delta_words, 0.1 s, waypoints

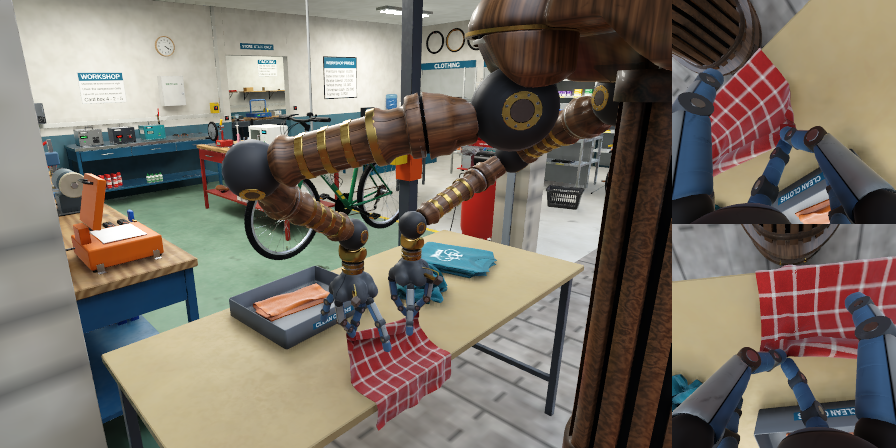R 212 678 1266, -1 100 1, -99 -1 15, 0, tips 0 -9 178, 116 0 177, -2 9 179, -116 0 177. L 32 649 1107, -1 100 0, -69 0 -73, 0, tips 0 5 178, 116 0 177, -11 -4 181, -115 0 177. Base. Camera 789, -1 29 96, 100 3 0

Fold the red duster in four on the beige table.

R right 6 up 1 near 7 tipnear 1t500528478i500500500m501459465r500500500 L right 5 up 1 near 7 tipaway 0t500472478i500500500m510547462 B500500500
